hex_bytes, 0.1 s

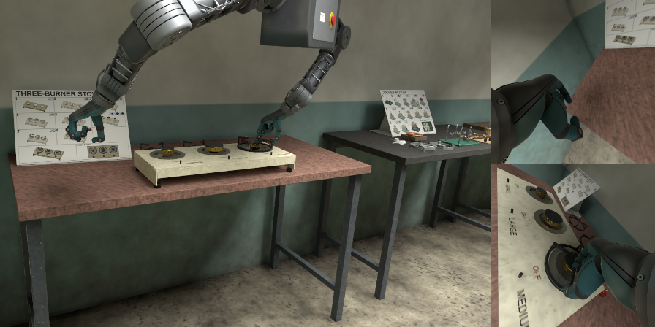R 114 375 1696, -6 100 3, -96 -6 26, 28, tips 13 18 124, 14 76 125, 6 45 63, -11 43 56. L -453 313 1218, 0 100 1, 100 0 -4, 18, tips 17 -24 106, 17 -71 107, 6 -43 74, -10 -40 66. Base. Camera 490, 2 27 96, 100 -6 0

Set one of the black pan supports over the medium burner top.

7F97FF7FE800800800E4B8018417F38077CB7F38008017E57FB8077E4800800800800800800CE7800800800800800800800800800800800800800800800
